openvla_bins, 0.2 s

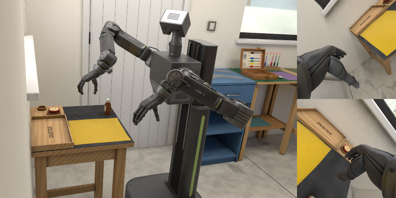R -307 -34 1532, -10 94 33, -93 3 -36, 53, tips 13 7 105, 18 71 105, 3 73 105, -10 73 103, -23 74 92. L -8 84 1195, -9 94 34, 93 -4 37, 81, tips 13 10 103, 18 -89 104, 3 -90 105, -11 -90 102, -24 -88 86. Base. Camera 642, 9 -94 -34

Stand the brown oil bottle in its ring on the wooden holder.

160 128 138 128 128 128 165 127 128 128 128 129 128 128 128 128 128 128 128 128 128 128 128 128 128 128 128 128 255 128 128 128 128 128 128 128 128 128 128 128 128 128 128 128 128 128 128
